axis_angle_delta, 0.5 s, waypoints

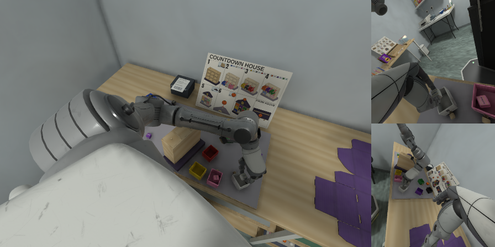R 570 -191 331, 0 0 -100, 26 96 0, 104, tips 9 -10 133, 25 112 135, 6 113 135, -11 113 131. L 439 103 93, 1 0 -100, 29 96 0, 8, tips 16 -33 134, 17 -66 135, 7 -49 68, -11 -47 60. Base. Head 51 53. Camera 103 57 761, 38 47 -80, 78 -63 0

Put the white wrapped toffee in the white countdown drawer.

right position: 0.0 0.0 0.0; rotation: -0.08 -1.00 -0.04 0.5; thumb: 0.0 0.0 0.0; index: 0.0 0.0 0.0; middle: 0.0 0.0 0.0; ring: 0.0 0.0 0.0
left position: 0.1 0.2 -2.6; rotation: 0.20 0.74 0.65 1.4; gripper: 0.0; thumb: 0.3 -0.8 -0.2; index: 0.1 0.8 -0.2; middle: 0.0 0.0 0.0; ring: 0.0 0.1 0.0
base: 0.0 0.0 -0.1
